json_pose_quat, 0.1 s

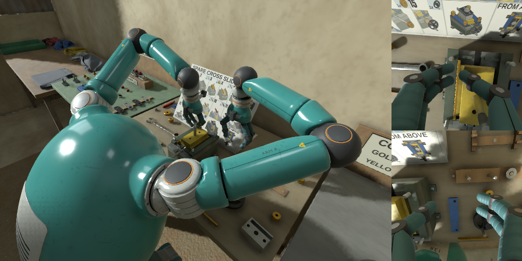R 420 -152 983, -1 -1 -100, 0 -100 1, 64, tips 0 -41 145, 12 40 147, -12 40 147. L 403 35 964, 26 8 -96, 3 -100 -8, 6, tips 0 12 145, 12 -11 146, -12 -11 146. Base. Camera -99 -435 1453, 58 54 -61, 69 -72 2
{"right": {"position": [0.420, -0.152, 0.983], "rotation": [0.004, 1.000, -0.001, -0.003], "gripper": 0.064, "thumb": [0.000, -0.041, 0.145], "index": [0.012, 0.040, 0.147], "middle": [-0.012, 0.040, 0.147]}, "left": {"position": [0.403, 0.035, 0.964], "rotation": [0.041, -0.991, -0.009, -0.130], "gripper": 0.006, "thumb": [0.000, 0.012, 0.145], "index": [0.012, -0.011, 0.146], "middle": [-0.012, -0.011, 0.146]}, "base": [0.000, 0.000, 0.000]}

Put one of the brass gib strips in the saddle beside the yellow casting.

{"right": {"gripper": 0.065}, "left": {"position": [0.403, 0.036, 0.964], "gripper": 0.011, "thumb": [0.000, 0.015, 0.145], "index": [0.012, -0.013, 0.147], "middle": [-0.012, -0.013, 0.147]}}
